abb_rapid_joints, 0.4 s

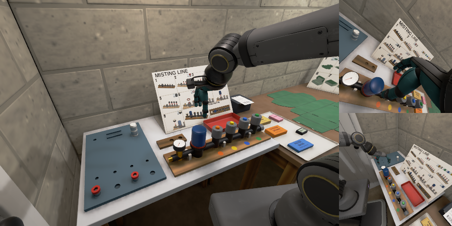R joints -12 -22 23 127 -18 44 45, 358 174 1037, 0 0 -100, 100 0 0, 62, tips 13 2 104, 20 76 105, 5 77 105. Torso joints 505. Camera -81 320 1283, 86 -8 -50, -11 -99 -3
MoveAbsJ [-11.7,-22.0,22.9,127.0,-17.6,43.7,44.9], vmax, fine, tool0;
g_MoveTo 62.0;
Set_thumb [12.7,2.0,104.2];
Set_index [19.9,76.4,105.2];
Set_middle [5.2,76.7,105.0];
Set_torso [505.0];

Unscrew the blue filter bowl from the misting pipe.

MoveAbsJ [-9.9,-21.3,25.4,126.4,-19.4,45.0,49.7], vmax, fine, tool0;
g_MoveTo 62.3;
Set_thumb [12.9,1.6,104.2];
Set_index [19.8,76.5,105.0];
Set_middle [5.1,76.9,105.1];
